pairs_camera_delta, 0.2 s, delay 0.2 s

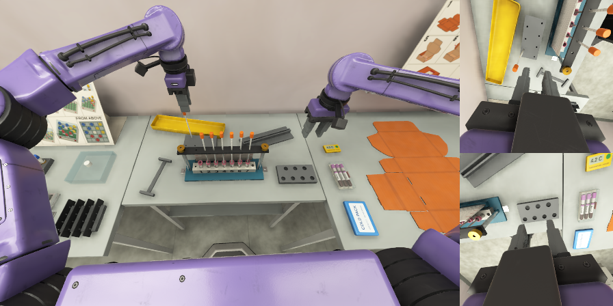R 276 -69 561, 0 55 83, 100 -4 3, 37. L -145 -159 552, 0 56 83, 2 83 -56, 25. Base. Head -3 56. Camera 649, 0 -56 -83

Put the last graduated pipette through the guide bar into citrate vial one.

R: position x=+0 y=+0 z=+0 | L: position x=-30 y=-17 z=+60 rotation rx=+0.3 ry=-0.1 rz=+0.1 | base forward=+0 left=+0 turn_left=+0.0 | head pan=+0.0 tilt=-0.1
